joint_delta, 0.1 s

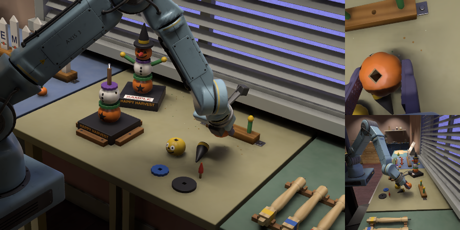R joints 32 46 -10 104 89 37 41, 584 -317 76, 65 2 -76, 4 -100 0, 51. Torso joints 487. Camera -616 -949 817, 73 50 -46, 58 -81 5

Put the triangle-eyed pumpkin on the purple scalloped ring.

R518467526505299585495490
